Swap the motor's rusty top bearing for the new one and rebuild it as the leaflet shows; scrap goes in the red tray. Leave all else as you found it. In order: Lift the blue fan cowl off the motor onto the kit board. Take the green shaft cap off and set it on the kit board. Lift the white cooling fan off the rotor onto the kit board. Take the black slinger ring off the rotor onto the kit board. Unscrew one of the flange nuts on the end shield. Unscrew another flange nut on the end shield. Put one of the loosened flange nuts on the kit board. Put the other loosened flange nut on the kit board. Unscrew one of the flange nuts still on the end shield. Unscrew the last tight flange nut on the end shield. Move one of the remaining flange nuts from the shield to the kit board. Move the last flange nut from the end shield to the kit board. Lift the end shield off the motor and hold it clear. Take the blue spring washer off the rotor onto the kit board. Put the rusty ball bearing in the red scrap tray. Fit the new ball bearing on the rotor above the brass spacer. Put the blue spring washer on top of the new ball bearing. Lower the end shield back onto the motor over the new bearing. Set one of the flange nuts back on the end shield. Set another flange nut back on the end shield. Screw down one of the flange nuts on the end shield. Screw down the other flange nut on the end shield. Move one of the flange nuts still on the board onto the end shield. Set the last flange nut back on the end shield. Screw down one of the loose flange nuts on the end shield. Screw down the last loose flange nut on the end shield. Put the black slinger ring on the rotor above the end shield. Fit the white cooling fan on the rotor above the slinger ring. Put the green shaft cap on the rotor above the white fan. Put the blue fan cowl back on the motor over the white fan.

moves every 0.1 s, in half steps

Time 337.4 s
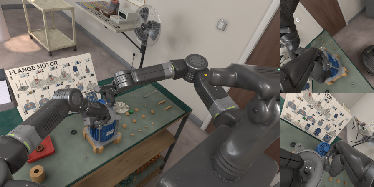C538 R487656417503600495454506589002t517534607i519556608m507545563r490542556l478541551e574594420 L483656381503600503416504446000t518465606i519445608m506455563r490458556l478458551e439607293

R502500494498614500500 L506500498495616508500
R502500494500602500500 L506500496498604506500
R502500494502562500500 L504500496498562504500
R500500496
hold
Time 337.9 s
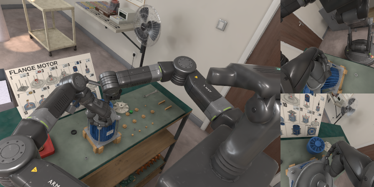C538 R487656416499600494510506599001t516534607i519555607m507545563r490542556l478541551e561595414 L484656381501600500400501501000t518465606i519445608m506455563r490458556l478458551e445611310

Rt504513493i502492496r500501500l500501500
Rt503511494i501493497 Lt502491496i502509495r500499500
R498500498500494500500t501505498i500497499l501500500 L500500498500494500500t501496498i501504498
R498500498498484500500t499500500i499500500r500499500l500499500e510494505 L500500498500484500500t500501500i499500500r500501500
R498500498498448500500t500499500i500501500 L498500498500448498500i498498500r500501500
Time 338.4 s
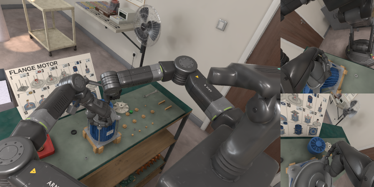C538 R487656416500600493501507600001t516534607i519556607m507545563r490543556l478541551e562595414 L484656381501600500400501493001t517466606i520445608m506455563r490458556l478458551e445611309

R498500500500410498500t500497500i500502500 L496500498502408494500t500502500i499498500e466492419
R500500500502392500500t500497500i500503500 L496502496505392492500t500503501i499497500
R500498500502392502500t500496500e576506532 L498498496506392494500t500504501i499497500e475456412
R500498500504404502500t500498500i500503500 L500498498504404496500t500502500i499497500e489416437
R500498502504420504500t500501500i499503500m500500501 L498498498502420498500i500497500e503402466
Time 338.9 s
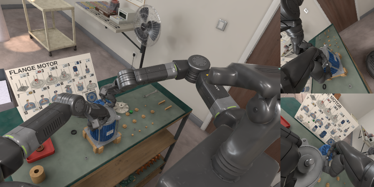C538 R486657416505600498424505565008t516529607i519559607m507545563r490542556l478541551e578595422 L483656381503600505442506419006t517469606i519441607m506455563r490458556l478458551e438602290

R500498500502434504500r500500501l501500501 L498498498502434498500
R500498502502440504500i499502501m500499505r500499502e533506511 L500500498502440500500t500499500e514428495
R500498500502440506500t501501500m500499505l501498503 L502500498500440500500i500499501
R500498500500440506500m500499505r500499502 L502498496500438500500
R500498500500438506500 L502500498500436500500
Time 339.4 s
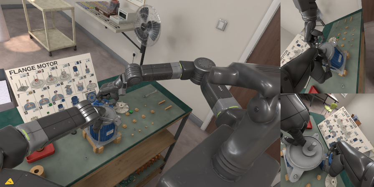C538 R486657416501600500401501516006t517531607i518562608m507543569r490541559l479539553e586598424 L483656380501600507492507401006t517468606i519440607m506455563r490458556l478458551e441586288

R500498500500436506500t500501499r500500502l500500502 L500498500500436500500i499499502
R500498498500432506500r500500502e502530504 L500498500500432500500e511498541
R500498498500428504500 L500500498500426500500
R500498496500424506500m500500501r500500502l500500501 L502500496498422502500e525490568
R500500496498418506500i500499499r500500502l501500502 L502500496496416500500i500499501
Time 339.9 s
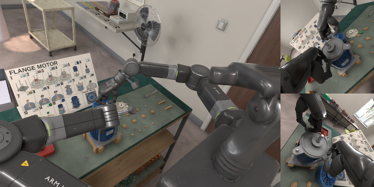C538 R485657416497600499411496455005t517532606i518562608m507543570r490541561l478539555e585607425 L482656380497600506553506415006t517468606i518440609m506455563r490458556l478458551e444585299

R500498498498406504500m500500501 L502498498494406498500e545486590
R500498496498400504500m500500502r500500502 L502498496494400496500
R500498494498402502500r500500502l500500502 L502498496494404496500i500500499e548500580
R500498494500410500500m500500502 L504498494496410494500
R501498492502424498500i500501501m500500502r500500502 L504498494496424496500i500501499
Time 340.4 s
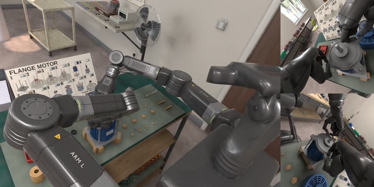C538 R485657416497600493466493406004t517532606i518561607m507543572r490541564l479539558e563613416 L482656380499600501597501474006t517468606i518440608m506455563r490458556l478458551e455585319

R501498492502456498500 L504498494496456498500i500499500m500501502r500500502l500501501
Lm500501506r500501504l500502504
Ri499502502 L502498496500498500500m500501508r500503504l501502506
Lm500501507r500501506l500500504
R502500498t501501500i500501502m499501501l500500501 Lt500499500i499501500m500500506r500500507l501501505
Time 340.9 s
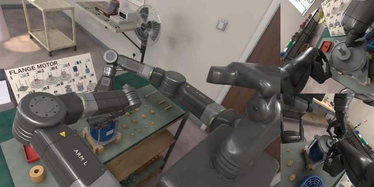C538 R485656415499600493485493401004t517532606i518560607m507543573r490541565l479539559e555612411 L483656379500600500600500493005t517468606i518439608m506457571r490460562l478460556e457586323

Rt500505500i500496501 Lt500495500i500505500
hold
Rt500504500i500495500 Li500505500l500500501
Rt501498500i501495500 Lt500502500i500503500
Rt501500499i501498499 Lt501499498i501503498r500500499
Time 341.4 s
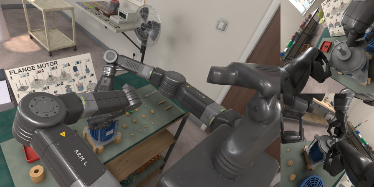C538 R485656415499600493485493401000t517534606i519556608m506544574r490541565l478539559e554612411 L483656379500600500600500493001t517466607i518443609m506457574r490459566l479461559e457586323

Rt501502498i501497498m500500498r500500499l501500498 Lt501496497i501505496m500500497r500500497l500499498
Rt500504498m500500497r500500497 Lt501493496i502507495l501500497
Rt500505499i500497499l501500497 Li501507496m500500497r500500497l501499497
R502500500500524500500m501500497r500500497e532498523 L502498500500524502500t500493497i501508496m500500497r500500497l501499498e493490487
R502500500500556500500t500505498i500495498m501500497r500500497l500500498 L502498500502556504500m500500497l500500498
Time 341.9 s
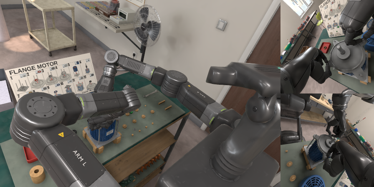C538 R485656415499600494474494404000t517535606i519556608m506544570r490541562l479539556e556611412 L483656379499600500598501482000t518465606i518443608m507457570r490459562l479460556e457585322

R504500502502580500500t501506497m500500497l500501498 L500498500504580504500m500500497r500500497l500500498
R504502502502594500500i501494497m500500497r500500497 L500498502504592504500m500500497r500500497l500500498e457494430
R504500502504604498500t501507497m500500497l500501498e609478543 L500498502504602506500
R504500500502602498500e590456529 L500498500504600504500m500500497r500499497l500499498
R504500500502592498500t501508496i501493496m500500497r499501498l500501498 L500498500504590502500
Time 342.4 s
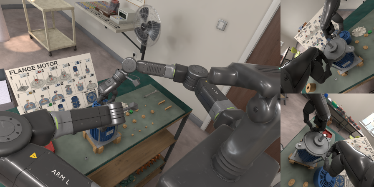C538 R485656416497600499411497454000t517535606i519556608m507544566r490541559l479540553e582607424 L482656380497600504553506416000t518465606i518443609m507457565r491459558l479459553e447584304

R504500500502584498500 L502500500504582500500
R504500498502576496500 L502500500502576500500t501492497i502509495m500499498r499499499l500499498e479508440
R504500498500568496500m500501498r500501498l500501498 L502500500500568500500r499499499e489492457
R504500498500562496500 L504502500500562498500m500499499e498482472
R504500498500560496500 L504502500500558498500t500493497r500499499
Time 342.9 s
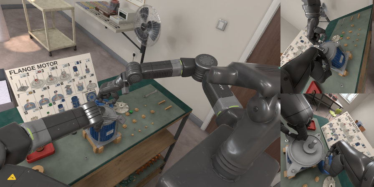C538 R486656417501600501401501514000t517535606i519556608m507545563r490542556l478542551e586593424 L482656381500600507493507400000t518465606i519444608m507456563r490458556l478458551e442584290

R504500498500558496500e484492495 L502502500500558500500
R504500498498558496500e482518501 L502502500500556500500e492520493
R504500498498558498500e480528500 L502502500500554500500e482558495
R504500498498556498500 L504504500498554500500e478588500
R504500498498556496500 L504504498498556500500e483592509
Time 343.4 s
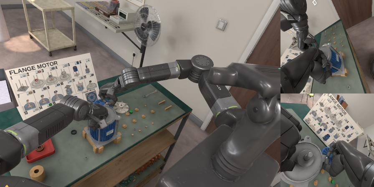C538 R486656417503600498417504556000t517535606i519556608m507545562r490542556l478542551e582595423 L483656381502600506452507413001t519465606i519444608m507456563r490457556l478458551e439592288

R504500496498566496500 L506502498496568500500e494600528
R504500496498586498500 L506504498496588502500e506594555
R504500496498602498500 L508504497494602504500
R504500496498614500500 L508504495496614506500
R504500496500606500500 L509504493495608508500
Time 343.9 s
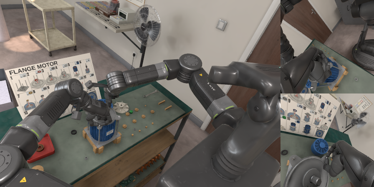C538 R487656416500600493491507599000t517535606i519556607m507545562r490542556l478542551e567593417 L483656382502600502402502482000t518465606i519444608m507456563r490457556l478458551e442610302

R502500496502566498500 L506504494496568504500
R502500496500524498500
hold
hold
R502500498500500500500 L502498498500500500500
hold
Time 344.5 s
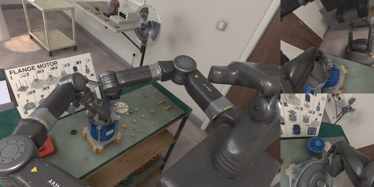C538 R487656416499600494510506599001t516535606i519556607m507545562r490542556l478542551e561594413 L484656382501600501400501500000t518465606i519445608m507456563r490457556l478458551e445611310

hold
hold
L502498498500500500500
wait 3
R500500498500492500500t502507497i501494497r500501500 L500500496498494500500t500494497i501507496
R500500498500478500500t501503499i501497499 L500504494498480500500t500497499i501503499
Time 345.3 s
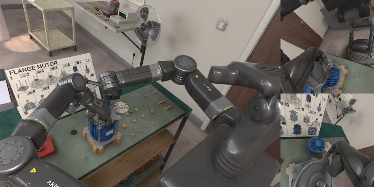C538 R487656416500600494506506600001t517535606i519556607m507545562r490543556l478542551e561594414 L484656382501600501400501497000t518465606i519445608m507456563r490457556l478458551e445611310

R500500500500446500500t500499500i500501500r500499500 L498504494498446496500t500501500i500499500
R498500500500412500500r500499500 L498504494500412494500e468498423
R498500500500394500500t499498500i499503500 L496504494502394494500t501502500i499498500
R500500500502390500500t499497501e576506532 L498500496504392494500t501503500i500497500e475462414
R500500500504404502500t500497500i500503500 L498498498504404496500t501504500i500497500
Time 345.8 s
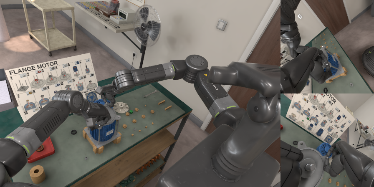C538 R487657416505600496433506574004t516532606i518558607m507545562r490542556l478542551e575595421 L483656381504600503432505427004t518468606i519442608m507456563r490457556l478458551e438608292

R500498500504418504500t500498500 L498498498504420498500t500502500
R500498500502426506500t500501500i499502501 L500498498502428498500t500499500i500498500
R500498502502426506500t500501500e539508511 L502500496502428498500e499486490
R500498500502428506500 L504500498500428500500t500499500i499498501
R500498498502428506500 L502500498500426500500e501552518
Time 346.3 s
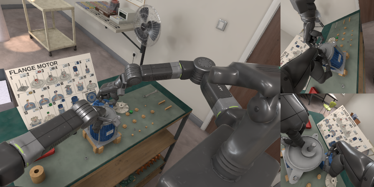C538 R486657416502600501402502518006t516532606i518560608m507545562r490542556l478542551e586597424 L483656380501600506490506401005t518468606i519440607m507456563r490457556l478458551e438601286

R500498498500424506500 L500498500500424502500e503566534
R500498500499422508500e502556506 L498500498500420500500
R500498500497428508500i500501500m500500501r500500501l500500501e494572502 L500498498500426502500i500499502
R502498498498454504500m500500502l500499501 L502498498500454502500
R502496498500482502500 L502498500500482502500
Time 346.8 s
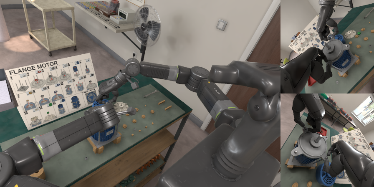C538 R486656416497600499406497465006t516532606i518561608m507545564r490542557l478541551e586609425 L482656381497600507543508410005t518468606i519439608m507456563r490457556l478458551e440609296

Rt501500500m500499505r500500503l500499501 Li500499499m500501505r500500503l500502504
Rm500499507r500499504l501498503
Rm500499508r500499508l501499506 Lt499500500i499500500m500501507r500502505
Rt501505500i501495500m500500506r500499507l501499507 Lt499495500i500504500m500500508r500502508l501501506
hold
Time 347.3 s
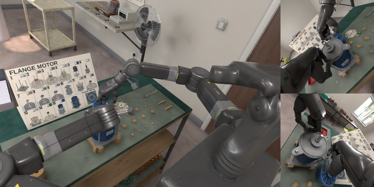C538 R486657416497600499407497465002t518534606i519559608m507543573r490540565l479539558e586610425 L482656380497600507543507410002t517466606i518441608m507457572r490460564l478461557e440609297

Rt500504500i500495500 Li501504500
R500498498t500498500i500499500 L500498498t500502500i500504500
Rt500501498i500497498r500500499 Li499500500
Rt501505497i501494496m500500497r500500497l500500497 Lt500499498i500502498m500500499r500500499l500500499
Rt501507496i501493496 Lt501494497i501505497m500500497r500500497l500500497
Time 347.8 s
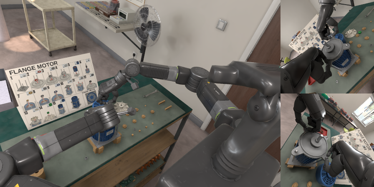C538 R485657416497600499407497465002t518534606i518557608m507544572r490540564l479539558e586610425 L482656380497600506543507410001t517466606i519443607m507457574r490459566l479461559e440609297

Rm500500497r500500497l501500497 Lt501493497i501506497l501500497
R502498498500520498500t501508496i502492496m500500497r500500497l501501498 L502498498500520500500i501505498m500500497r500500497
R502498498502552496500m500500497r500500497l501501498 L502500498500552500500t501493497i501507497m500500497r500500497l501499498
R502498498502574494500m500500497r500500497l500500498 L502502498498574500500t501495498i501505498m500500497l501500498e486496447
R502498498500580494500m500500497r500500497l500500498e496470498 L502502496498582500500t500494498m500500497r500500497l500500498
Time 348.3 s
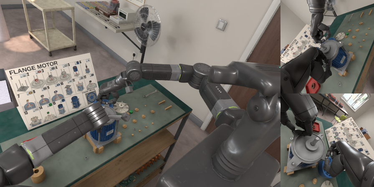C538 R486657417500600501400500501001t516534606i520557608m507544568r490540560l479540554e588605425 L482656381499600506508506401000t518465606i519443607m507456569r490460561l479460555e438609290

R502498498498580494500 L502502498500580498500t500494497i501506497m500500497r500500497l500500498
R504498498498580494500t502507497m500500497r500501497l500501498 L504504498500580498500t500494497i502508496m500500497l500500498
R502500496498578496500 L504504498500578498500m500500497r500499497l500499498
R502500498498580496500 L504504498500580500500m500500497
R504500498498582496500t503507497m500501498r499501499l500501499e447484484 L504502500500582500500l500499499e507544537
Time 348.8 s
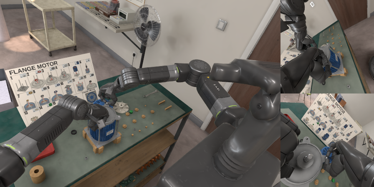C538 R486656417503600497424504565000t516535606i520555607m507544564r491541557l479541552e581601424 L483656381503600505442506419000t518464605i520443607m507456564r490459557l479460552e438608287

R504502496496594496500 L504502500498594502500m500499498r499499499l500499499e515562559
R504502496496606496500 L506504498496608504500
R502500496498614498500r500502499l500500499 L506502496496616506500
R502500494500608498500e417504459 L506502496496610506500r500499499
R500502494500570498500 L504502496498572504500
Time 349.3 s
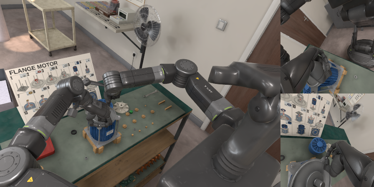C538 R487656416499600494504506600000t516535606i520555607m507545563r490543556l478542551e564599416 L484656381501600500400501496000t519465605i520444607m507455563r490458556l478459551e444617307

R500502496500528498500
L502500498
hold
hold
R500498498500500500500
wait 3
R500500498498492498500t502505498i500497498 L502500498500494500500t499496499i500505498
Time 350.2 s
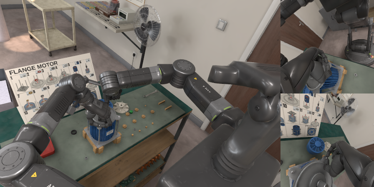C538 R487656416498600494510506599000t517535606i520555607m507545563r490543556l478542551e561599415 L484656381501600500400501501000t519465605i520444607m507455563r490457556l478459551e446616310

R500502498498478498500t500501500i500499500 L502502498500480500500t500499500i500501500
R498504500498442498500t500499500i500501500 L500502498500442496500t500501500i500499500
R498504500498408498500t500498500i500502500e562498531 L498502500500408494500t500502500i500498500e466504417
R500502500500392498500t500497501i500503500 L496500498502394494500t500503501i500497500
R502500500502394500500t500496501i500503500 L496500498504396494500
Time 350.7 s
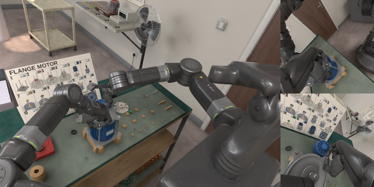C538 R486656416503600495457506590003t517533606i520557607m507545563r490543556l478542551e572599420 L483657381503600502414504449003t518467605i520442607m507455563r490457556l478459551e440617296

R500498500504402502500t500497500e568510525 L498500496504402496500t500501500i500498500e488496449
R500500500504410504500t500500499i499503500m500499503r500498502l500499502 L500500496502410498500e488468453
R500500498502418506500m500499506r500499504l500499503 L500500496502420498500t500499499e494474473
R500498500502446504500t501502500r500498507l501498506 L498498498502446500500
R502498500500476502500i499501500m500500506l500499504 L502500500500476500500i500499501
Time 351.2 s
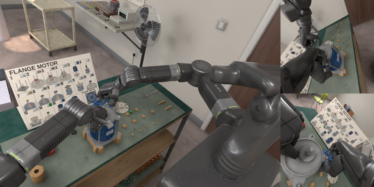C538 R486657417503600500408503539006t517531606i519561608m507544568r490542560l478540554e585601424 L483657380502600506469507405004t518467605i520441607m507455563r490457556l478459551e437613285

Rm499500506r500500504l500500502
Rr500500502l500500502 L500500498500500500500
Rr500500502
Rm500500501 Li499498502
Rt500505500i501495500r500499502l501499502 Lt499496501i498503501m499501511r500502510l501502509
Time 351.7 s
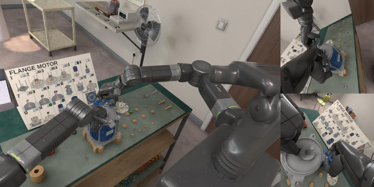C538 R486656416503600500407503536006t518532606i518562608m506543573r490541564l478540558e585602425 L483656381502600507472507404004t518467605i520441607m507455563r490457556l478459551e437613285

hold
Ri500495500 Li499504501
Rt500498500i500495500 Lt500501500i500500501l500500502
Rt500499499i500499499 Lt501499498i501503498l500500499
Rt500502498i501497498m500500499r500500499l500501499 L500502498t501495497i501506496m500500497r500500497l500500497
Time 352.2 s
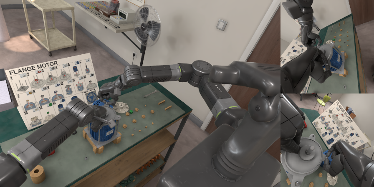C538 R486656416503600500407502536001t518534607i519556608m506543574r490540566l479539559e585602425 L483656381502600507472507404000t518465606i519442608m506457574r490459566l479461560e437613285

Rm500500497r500500497l500501498 Lt501492496i502508495
Rt500504499i500497499 Lr500500497l501500497
R502498498500514500500m500500497r500500497l500500498e494514500 L502500498500516500500i502509496m500500497r500500497l501499497
R502500498498546498500t500504499r500501498 L502500498498546502500i501509496m500500497
R502502498496572496500i501497499m500500498l500500498 L504502500498572502500m500500497r500500497l500500498
